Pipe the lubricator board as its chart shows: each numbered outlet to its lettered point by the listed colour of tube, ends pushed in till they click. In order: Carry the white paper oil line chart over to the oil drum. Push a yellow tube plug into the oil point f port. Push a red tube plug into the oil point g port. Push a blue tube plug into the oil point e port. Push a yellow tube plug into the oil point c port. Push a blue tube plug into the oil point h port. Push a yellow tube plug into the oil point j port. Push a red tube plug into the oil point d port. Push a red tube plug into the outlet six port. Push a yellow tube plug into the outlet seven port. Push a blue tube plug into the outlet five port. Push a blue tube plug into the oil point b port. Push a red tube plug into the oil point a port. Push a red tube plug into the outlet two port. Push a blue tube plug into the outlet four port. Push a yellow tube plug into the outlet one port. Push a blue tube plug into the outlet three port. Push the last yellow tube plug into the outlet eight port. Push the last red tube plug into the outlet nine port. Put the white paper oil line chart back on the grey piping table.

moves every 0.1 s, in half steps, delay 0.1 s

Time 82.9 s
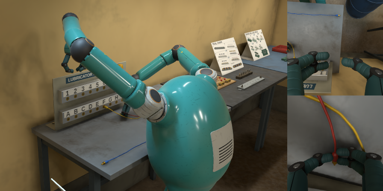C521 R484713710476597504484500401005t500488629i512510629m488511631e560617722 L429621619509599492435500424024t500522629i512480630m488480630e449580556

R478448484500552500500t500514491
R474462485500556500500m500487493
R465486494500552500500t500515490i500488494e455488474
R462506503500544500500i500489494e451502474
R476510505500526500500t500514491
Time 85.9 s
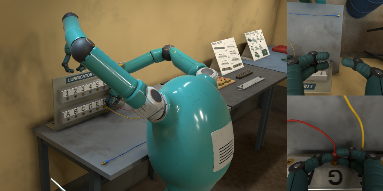C521 R465702715482597514439500421005t500488629i512510630m488511631e544617714 L430621618509599492435500424024t500522629i512480630m488480630e450580556

hold
hold
hold
hold
hold
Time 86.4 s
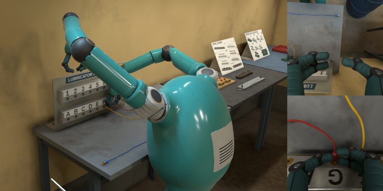C521 R465702715482597514439500421005t500488629i512510630m488511631e543617714 L430621618509599492435500424024t500522629i512480630m488480630e450580556

R496498508e500490497
R504498499
R508498497
hold
hold
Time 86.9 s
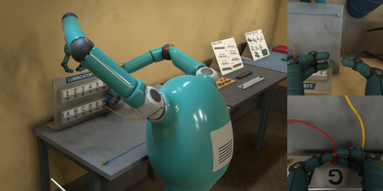C521 R465702715481597514439500421005t500488630i512510630m488511631e544615714 L429621619509599492435500424024t500522629i512480630m488480630e450580556

R501500502
R498500504t500513490i500490494m500488492
Rt500502497i500500498m500499497
Rt500493500i500507500m500506499
Rt500492500i500508500m500507499
